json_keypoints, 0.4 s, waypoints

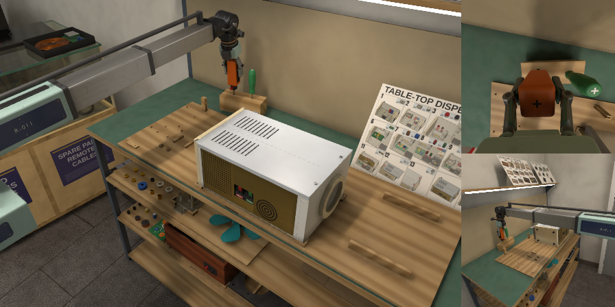R 1078 -12 174, 24 6 -97, 22 -98 0, 51. Base. Camera -32 -926 829, 61 52 -60, 63 -77 -2
{"arm": {"points": [1049.7, -19.0, 289.9, 1070.5, 22.5, 173.7, 1086.1, -46.6, 173.4]}, "base": [0.0, 0.0, 0.000]}

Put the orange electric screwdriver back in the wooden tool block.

{"arm": {"points": [1042.3, -21.7, 291.9, 1060.7, 27.6, 175.7, 1079.8, -56.7, 175.1]}, "base": [0.1, 0.0, 0.000]}
